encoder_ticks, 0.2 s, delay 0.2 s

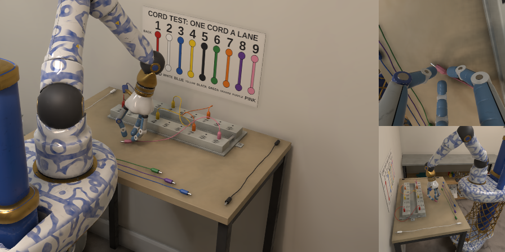R joints -32 47 -41 116 55 52 8, 432 45 33, -16 21 -97, 57 -78 -26, 21, tips 0 -18 146, 16 10 146, -16 9 147. Torso joints 528. Base. Camera -867 -802 940, 78 39 -49, 47 -88 5
1683,2579,1585,3367,2670,2641,2138,21,0,-18,146,16,10,146,-16,9,147,528,0,0,2048

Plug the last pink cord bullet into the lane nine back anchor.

1694,2597,1604,3367,2690,2623,2122,21,0,-19,146,17,9,146,-16,10,147,528,0,0,2048
